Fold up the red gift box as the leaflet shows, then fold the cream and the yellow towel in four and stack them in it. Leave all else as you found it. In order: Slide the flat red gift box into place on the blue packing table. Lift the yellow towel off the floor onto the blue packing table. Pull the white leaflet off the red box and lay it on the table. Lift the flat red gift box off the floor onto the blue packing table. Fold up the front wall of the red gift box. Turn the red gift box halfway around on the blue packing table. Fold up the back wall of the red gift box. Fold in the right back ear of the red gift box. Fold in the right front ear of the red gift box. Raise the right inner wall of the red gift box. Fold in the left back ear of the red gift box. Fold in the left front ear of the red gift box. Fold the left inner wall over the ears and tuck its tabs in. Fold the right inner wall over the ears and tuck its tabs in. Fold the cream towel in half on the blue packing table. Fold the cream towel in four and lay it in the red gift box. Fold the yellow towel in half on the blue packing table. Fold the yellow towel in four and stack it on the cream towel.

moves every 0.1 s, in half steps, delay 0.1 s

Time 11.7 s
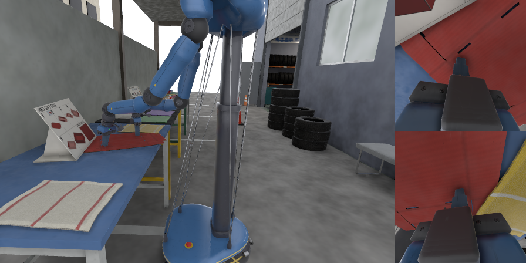C516 R394609609500600500455500589000e472545595 L363608547476597510539500592000e446528508

hold
hold
hold
hold
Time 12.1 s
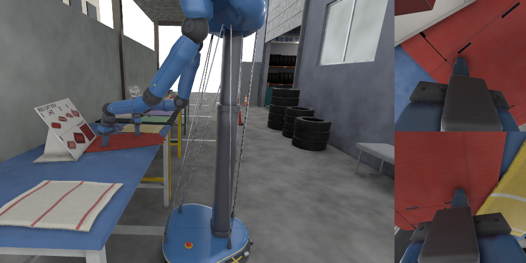C516 R394609609500600500455500589000e472545595 L363608547476597510539500592000e446528508

hold
hold
hold
hold
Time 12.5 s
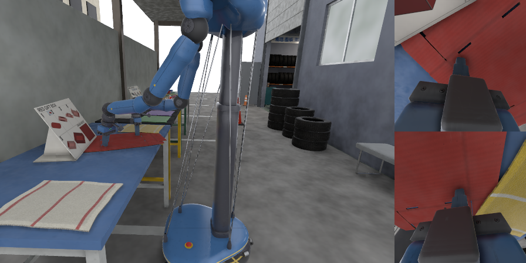C516 R394609609500600500455500589000e472545595 L363608547476597510539500592000e446528508

hold
hold
hold
hold
hold
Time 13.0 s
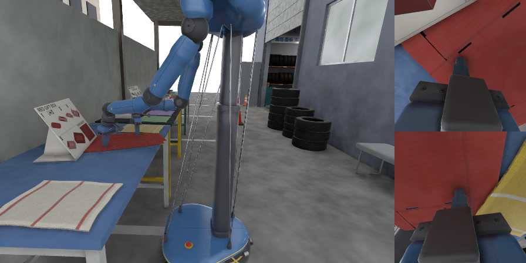C516 R394609609500600500455500589000e472545595 L363608547476597510539500592000e446528508

hold
hold
hold
hold
hold
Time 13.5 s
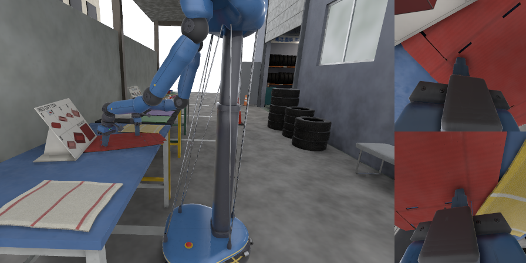C516 R394609609500600500455500589000e472545595 L363608547476597510539500592000e446528508

hold
hold
hold
hold
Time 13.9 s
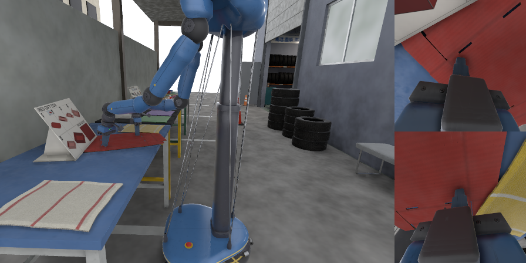C516 R394609609500600500455500589000e472545595 L363608547476597510539500592000e446528508

hold
hold
hold
hold
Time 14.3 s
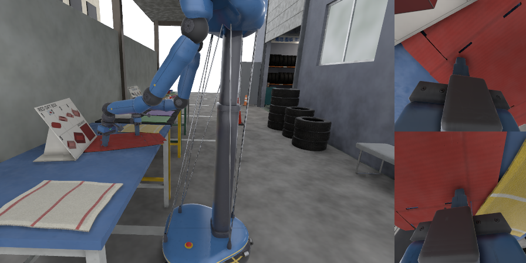C516 R394609609500600500455500589000e472545595 L363608547476597510539500592000e446528508

hold
hold
hold
hold
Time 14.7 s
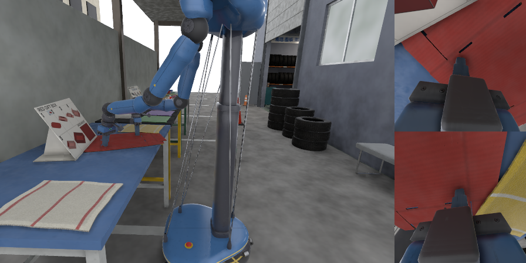C516 R394609609500600500455500589000e472545595 L363608547477597510539500592000e446528508

R496502500500500500510 L496502500
R496502500500500500505
hold
L498504501
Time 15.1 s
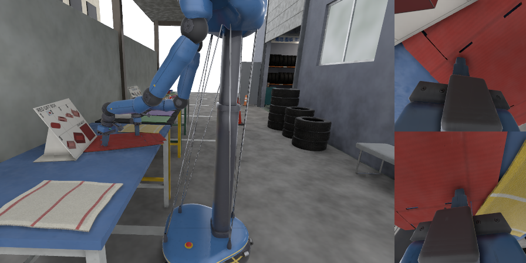C516 R394609609500600500455500589000e472545595 L363608547477597510539500592000e446528508

hold
hold
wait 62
L498506501
L497510502
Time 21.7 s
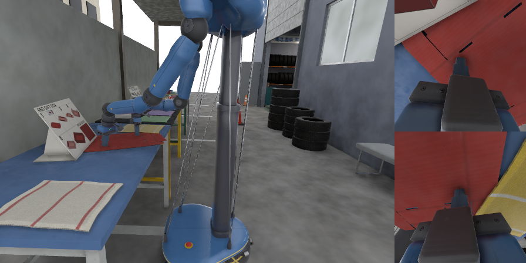C516 R394609609500600500455500589000e472545595 L363608547476597510539500592000e446528508

L497512502
R498502501
L497512499
L497514499
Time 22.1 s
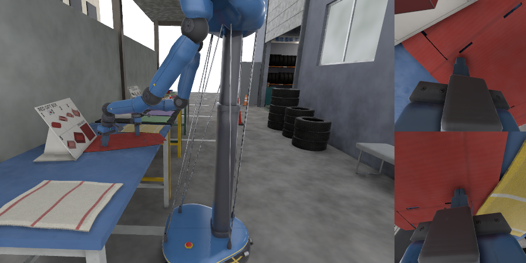C516 R394609609500600500455500589000e472545595 L363608547476597510539500592000e445528508

hold
hold
L500516500
R493500500500500500540
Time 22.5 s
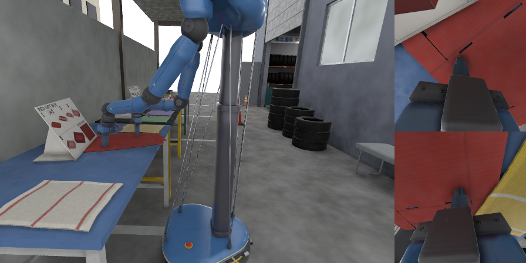C516 R394609609500600500455500589000e472545595 L362608547476597510539500592000e445527508

R486492500499502503540
R475484497497502507540
R462478493496504509540
R451480486496506512540
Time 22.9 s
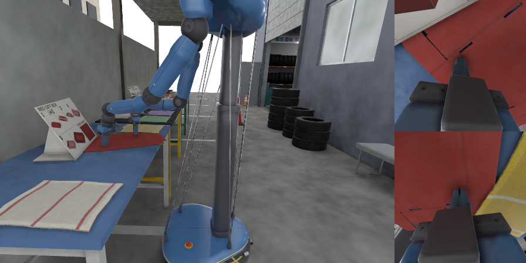C516 R389606609495600499456499590018e470544596 L362608547476597510539500592000e445528508

R436486474494506516540
R428490465491508520540 L499514498
R428494461492508521540
R429496460492508521536
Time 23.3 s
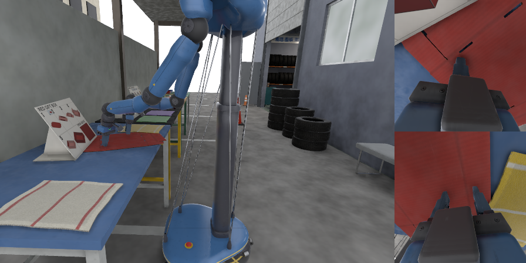C516 R375603602481598494462498592072e465543595 L363608547476597510539500592000e445528508

R429498460492508521500
R429496460491510523500
R429496460491510523500
R428496461492508521500
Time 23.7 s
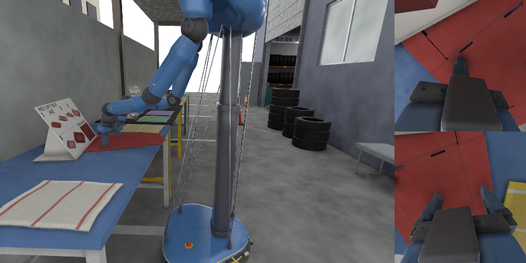C516 R360602593465593490469498595094e459541594 L362608547476597510539500592000e445528508

R429498460492508521500
R431502458491508520500
R434508456494506516500
R441512459495504515500
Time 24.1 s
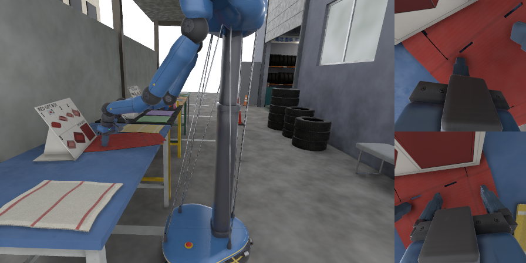C516 R345602583451586488475499597094e452538592 L362608547476597510539500592000e445528508

R450514463496504512500
R463514471497504507500
R472510478499502506500
R483506487
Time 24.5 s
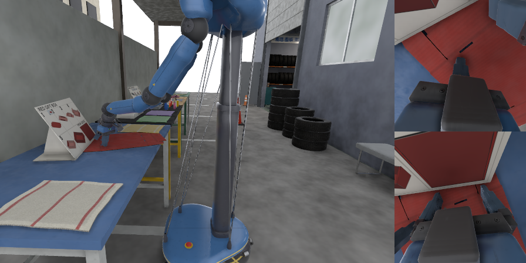C516 R336605577445583487477500597094e445534589 L362608547476597510539500592000e445528508

R491504494498500501500 L500512500
R498502501500500500500 L498502501500500500510
L498500501500500500505
hold
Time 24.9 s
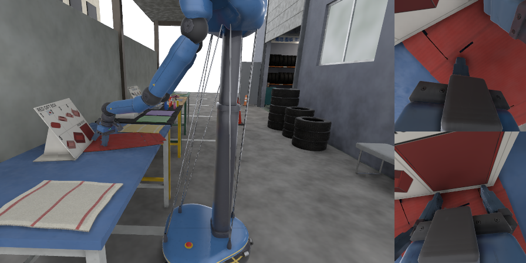C516 R335605576444582487477500597094e444534589 L362608547477597510539500592000e445528508

R500500500
hold
hold
hold
hold
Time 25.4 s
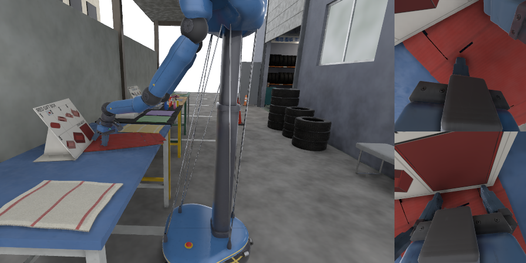C516 R335605576444582487477500597094e444534589 L362607547477597510539500592000e445528508

hold
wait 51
L499506498
L499508498
L499508498
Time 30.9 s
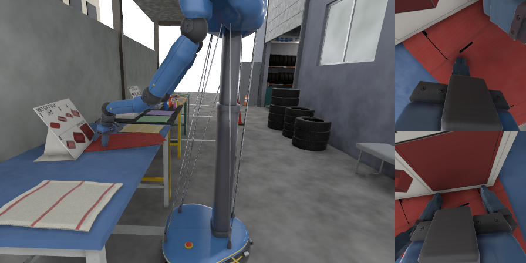C516 R335605576444582487477500597094e444534589 L362608547477597510539499592000e445528508

L499508498
hold
hold
hold
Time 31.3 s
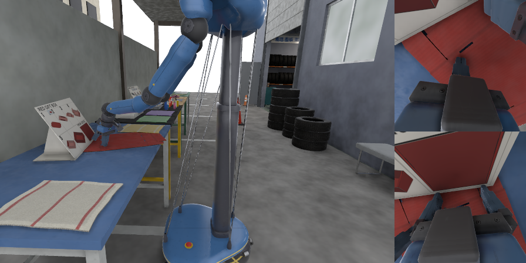C516 R335605576444582487477500597094e444534589 L362608547477597510539499592000e445527508

R496500500
R492500498
R491500496
R489502498
R489502498
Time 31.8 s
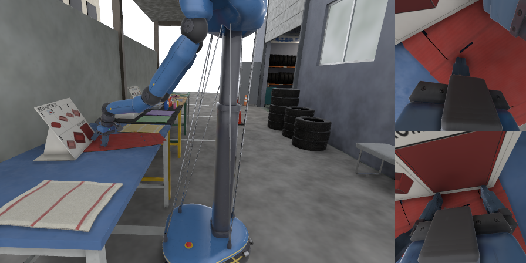C516 R334605576444582487477500597094e442532589 L362608547477597510539499592000e445527508

R490500499
R492500498
R489500498
R486500497
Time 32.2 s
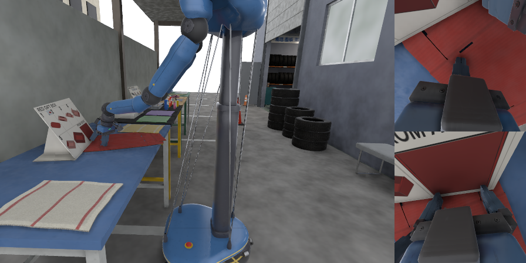C516 R332605575445582488477500597094e440531588 L362608547476597510539500592000e445527508

R486500497
R487500499
R487500499
R486500497
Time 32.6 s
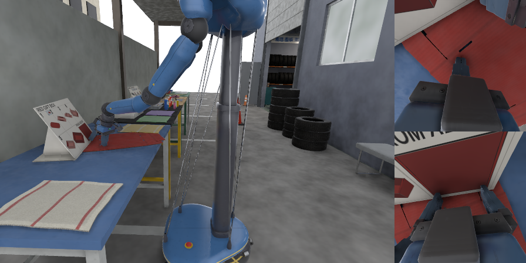C516 R330605575445582487477500597094e437529588 L362608547476596511539500592000e445527509

R486500497
R486500497
R485500498
hold
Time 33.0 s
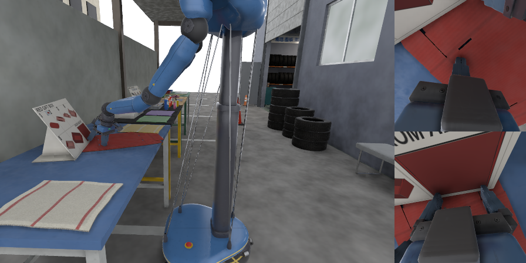C516 R328605574445582487476500597094e434527588 L362608547476596511539500592000e445527508

hold
R502500503500502500500 L505512497
R511498507502502499500
R525498513502502496500 L503512498
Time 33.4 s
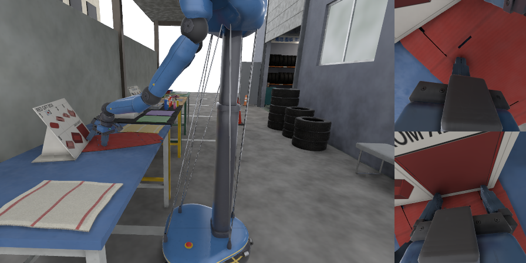C516 R328604575445583487477500597094e436528588 L362608547476597510539500592000e445527508

R493502497498500501500 L498502501500500500500
L498500501
hold
hold
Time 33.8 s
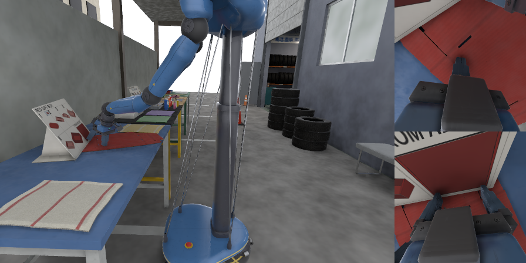C516 R328605574445582486477500597094e435527588 L362608547476597510539499592000e445527508

hold
hold
hold
hold
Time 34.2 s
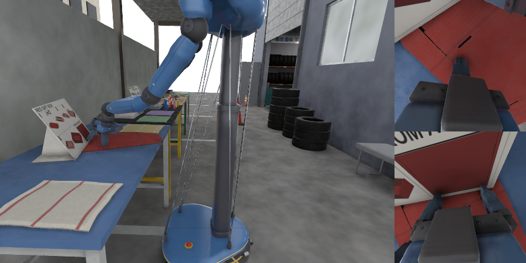C516 R328604574445582487477500597094e435527588 L362607547476597510539500592000e445527509

hold
hold
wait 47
R509498504501500497500 L501496494500500500540
R520494506 L504488488500500500540
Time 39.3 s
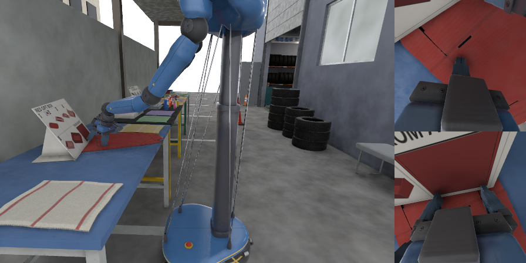C516 R328604575445582487477500597094e436528588 L362607547476597511539499592000e445528508

R532490510502500496500 L506476484501500502540
R544486513501500494500 L509468477499498503540
R560482512501500490500 L515466467499492506540
R569482508503500486500 L515466460501486509540
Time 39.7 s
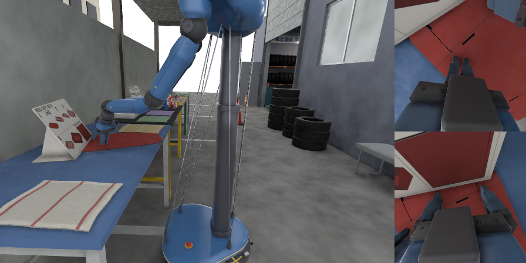C516 R336602577449585487477500597094e446535589 L363602543475596510537500593027e451533504

R572482502505500482500 L514472455501482513540
R572482494505500478500 L513478456501480513540
R573482492507500477500 L511480458501480513531
R573484489507500477500 L511480458501480516500
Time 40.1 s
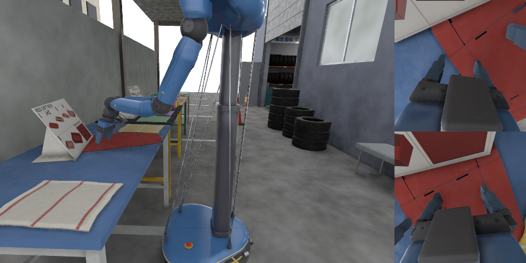C516 R353598577461592490477500597094e456540589 L366596533465593507524502597085e462539498

R573484489506500475500 L513480456501480516500
R575482491506500475500 L513480456500480514500
R573480489506500475500 L513480456500480514500
R575482488506500475500 L514480458500478514500
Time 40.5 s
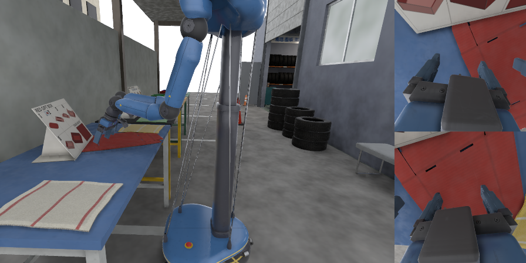C516 R369594575478597495477500597094e462542588 L369592524454589501509503600094e472543493

R572484483505500478500 L513480456501478513500
R570486477504500481500 L513478456502480515500
R568488469505500485500 L513478456501480516500
R563492465502500489500 L514480458500480514500
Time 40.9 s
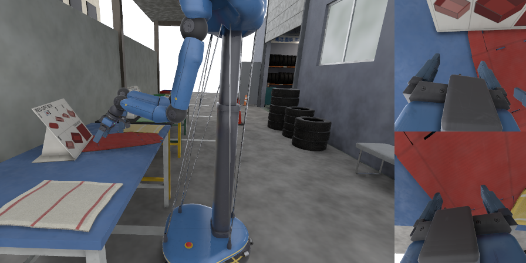C516 R385590570492600498477500597094e468544587 L372587514444583494492502600094e481546490

R554494466501500490500 L511482462500482512500
R546494471502500492500 L509486469499486510500
R532496480501500494500 L507490477500490507500
R522498486500500496500 L505492485502492506500
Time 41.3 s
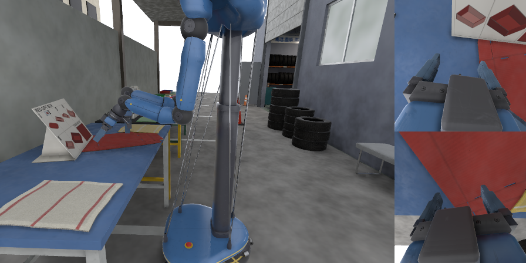C516 R396589564499600500477499597094e472545586 L374583506439578487480501598094e486546488

R512500493
L502500499
hold
L500500500
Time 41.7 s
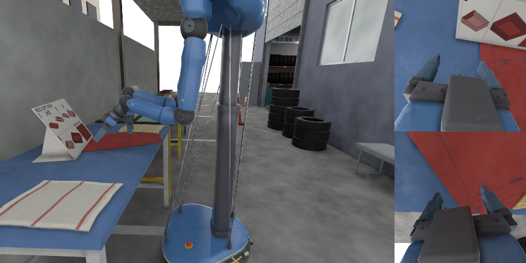C516 R398589562500600500477500597094e473545586 L375583505437577486477499597094e487546487

hold
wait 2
B500495500
B500483500
B500469500
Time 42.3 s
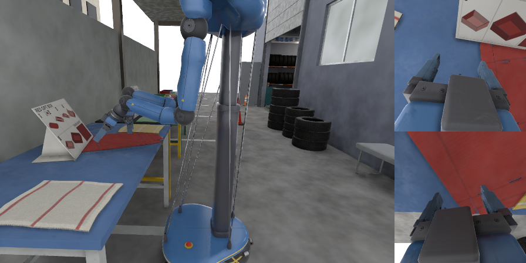C516 R398589563500600500477500597094e473545589 L375583506437577486477499597094e487546490

B500460500
B500457500
B500461500
B500472501
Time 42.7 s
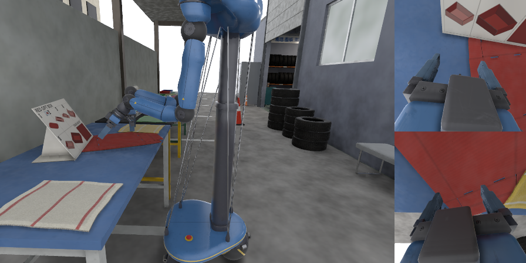C516 R397589582500600500477500597094e472545607 L374582524437577486477500597094e486546508

L501500490500500500500 B500487501
hold
L501502487
hold
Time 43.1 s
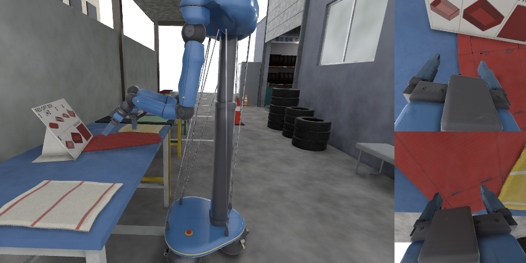C516 R397589587500600500477500597094e472545610 L374582529437576485477500597094e486546511

hold
hold
hold
hold
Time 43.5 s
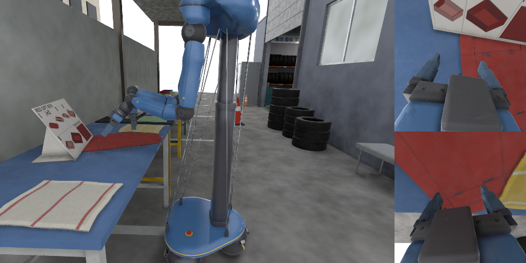C516 R397589586500600500477500597094e472545610 L374583529437577485477500597094e486546511

hold
hold
hold
R501506502e500506500 L501506502e500506500
